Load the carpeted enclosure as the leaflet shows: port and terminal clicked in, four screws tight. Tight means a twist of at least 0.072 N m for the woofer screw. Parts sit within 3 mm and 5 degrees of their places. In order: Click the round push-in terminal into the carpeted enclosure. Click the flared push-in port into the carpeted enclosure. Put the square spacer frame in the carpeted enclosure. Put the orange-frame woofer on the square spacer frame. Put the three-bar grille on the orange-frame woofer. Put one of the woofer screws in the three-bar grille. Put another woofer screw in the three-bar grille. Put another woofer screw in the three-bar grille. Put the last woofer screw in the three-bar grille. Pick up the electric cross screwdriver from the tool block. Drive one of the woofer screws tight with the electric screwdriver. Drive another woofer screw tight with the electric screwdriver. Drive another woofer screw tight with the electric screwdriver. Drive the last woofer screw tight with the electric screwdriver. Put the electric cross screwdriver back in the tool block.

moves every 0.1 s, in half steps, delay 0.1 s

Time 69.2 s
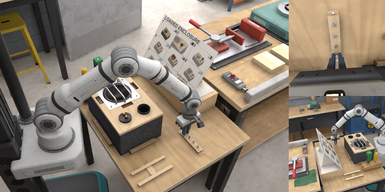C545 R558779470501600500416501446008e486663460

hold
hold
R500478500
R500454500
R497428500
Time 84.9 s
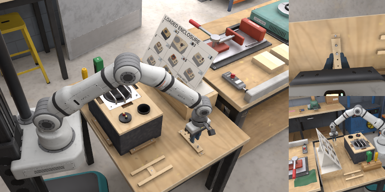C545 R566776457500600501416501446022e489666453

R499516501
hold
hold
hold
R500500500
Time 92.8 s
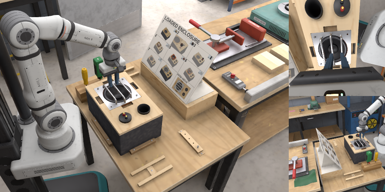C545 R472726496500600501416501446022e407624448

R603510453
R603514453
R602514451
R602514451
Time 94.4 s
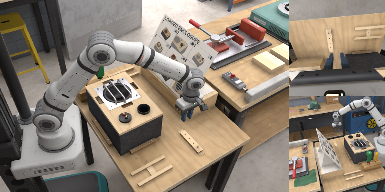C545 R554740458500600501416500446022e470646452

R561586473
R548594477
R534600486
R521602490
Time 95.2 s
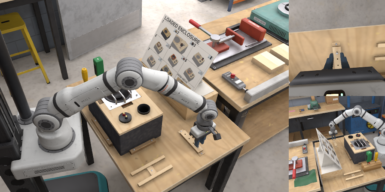C545 R571775450500600500416500446022e491670449

R499514501
R499504501
R500500500
hold
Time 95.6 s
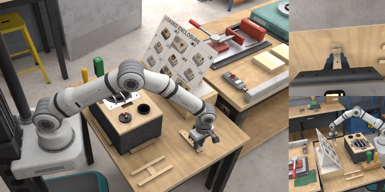C545 R571779450500600500416501446022e493671449

hold
hold
R500500500500500500478
hold
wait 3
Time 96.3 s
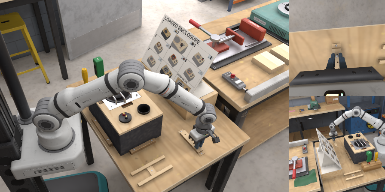C545 R571779450500600500416501446009e493672449

hold
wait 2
R499478499
R499456499
R497434500
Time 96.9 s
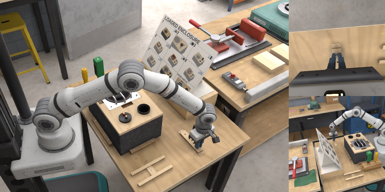C545 R571778450500600500416500446008e492671449

R492424503
R480414506
R465406510
R448408516
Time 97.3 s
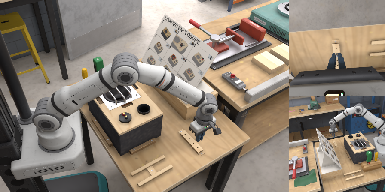C545 R569763450501600500416501446008e486662450

R432416520
R419428522
R411436524
R405446527
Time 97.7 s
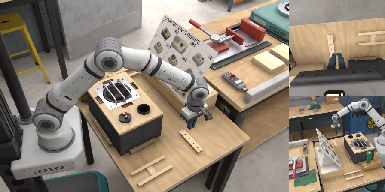C545 R555746454501600500416501446008e472648451

R401454529
R398460529
R397466527
R395470529
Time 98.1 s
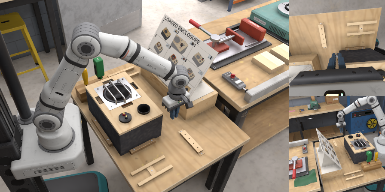C545 R535736460501600500416501446008e453635453

R394474530
R394476530
R394476530
R394476530
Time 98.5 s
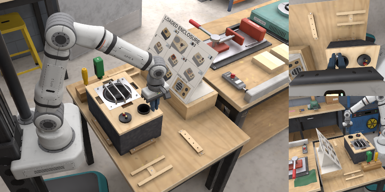C545 R514730466501600500416501446008e434628453

R394478530
R394480530
R394484530
R394494530
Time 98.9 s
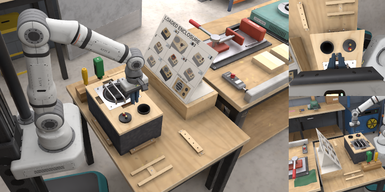C545 R492726472501600500416501446008e413624450

R398506529
R418528523
R442544516
R472544509
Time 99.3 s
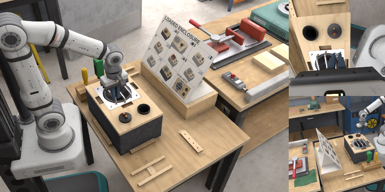C545 R471728477501600500416501446008e398625444

R490532504
R499516501
hold
hold
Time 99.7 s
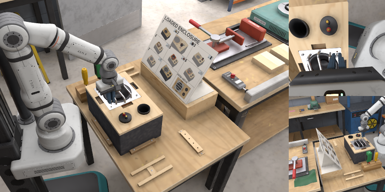C545 R468735478500600501416500446008e399624445

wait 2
R497510500
R496522501
R499528501
R500526500
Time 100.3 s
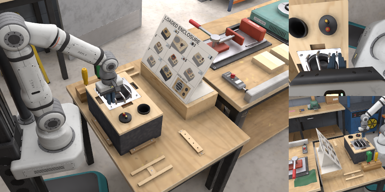C545 R467737478500600501416500446008e401624445

R500524500
R499522499
R500514500
hold
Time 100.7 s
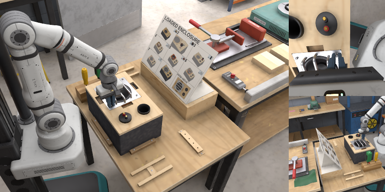C545 R467742478500600501416501446008e404624447

hold
R499502501500500500510
R499502501500500500509
hold
hold
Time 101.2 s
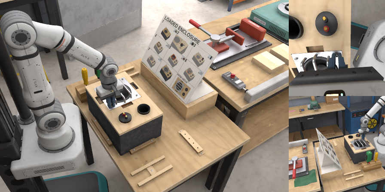C545 R468743478501600501416501446008e405624447

hold
hold
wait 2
R500474503
R496450513500500500540
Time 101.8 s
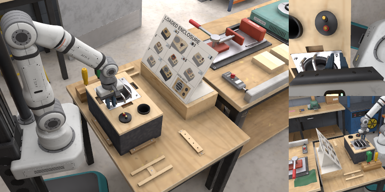C545 R467743479501600501416501446017e405624447

R487438541500500500540
R478444571500500500540
R475456593500498500540
R469468602500498500536
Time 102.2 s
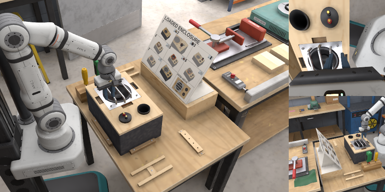C545 R465732486501600500416501446028e400624443

R468476606
R467478608
R467478608501498501500
R467478608
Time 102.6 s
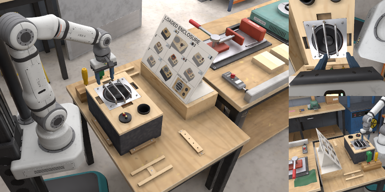C545 R458726507501600500417501445064e405624446

R468480609501498501500
R468480609
R467482608
R467488605501498501500
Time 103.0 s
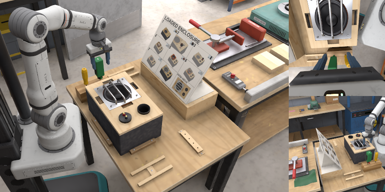C545 R452721529501600500417501444064e411624456

R471506595
R476524578
R486532545
R494528517
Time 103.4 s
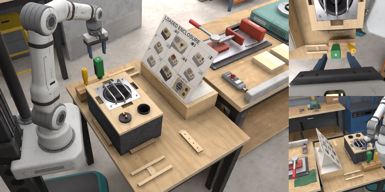C545 R446721548500600500418500443064e415627470

R500516503
hold
hold
hold
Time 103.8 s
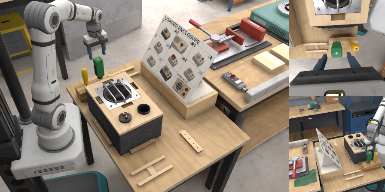C545 R445725551500600501418500443064e416627473

hold
R501510499499502501500
R501520499499506501500
R501534499
R500544500
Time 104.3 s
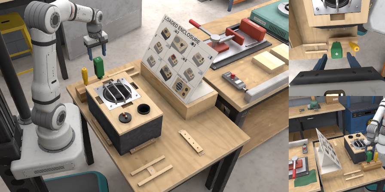C545 R445727551499600500417499445064e417628474

R499550499
R499552499
R500542500
R500528500
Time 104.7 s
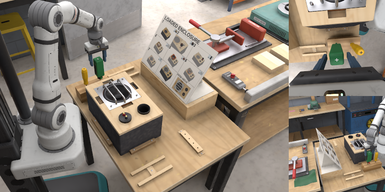C545 R445737551499600500416499445064e418629478

R500512500
hold
R500500500
hold
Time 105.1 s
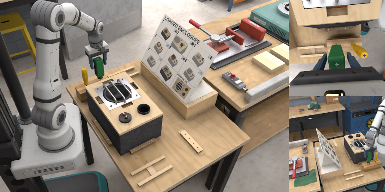C545 R445741551499600500416499445064e419630480

hold
hold
R500498500500500500465
hold
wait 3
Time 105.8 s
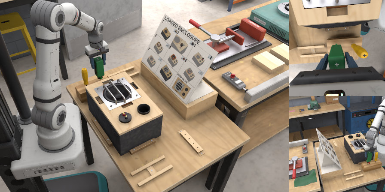C545 R445741551499600500416499445049e419630480

hold
hold
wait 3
R500476500
R500450500
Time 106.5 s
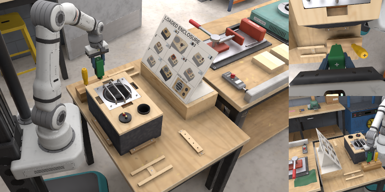C545 R445741551499600500416499445042e419630480

R500428500
R501420499
R504414499
R510412496
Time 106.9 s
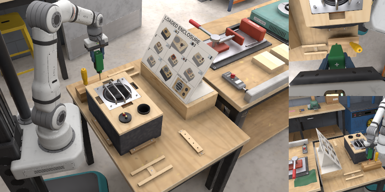C545 R445728550499600500416499445042e417628474

R523410486
R539410472
R554418460
R563426453
